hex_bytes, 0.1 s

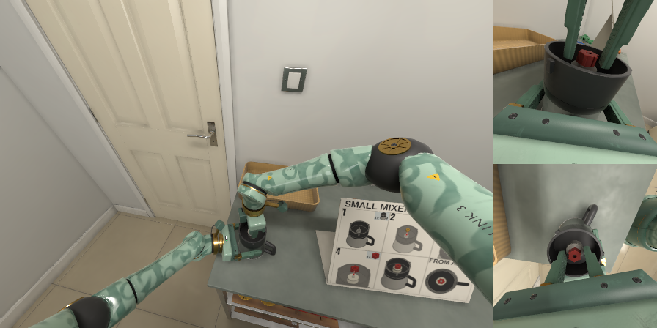R 22 546 303, 0 100 1, 19 1 -98, 33. L 28 619 305, 95 20 22, 23 -1 -97, 94. Base. Head 3 40. Camera 669, 0 64 77, 100 0 0

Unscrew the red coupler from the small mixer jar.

8027FB7FA803817AB0B258008008008008008003C6800800800800800
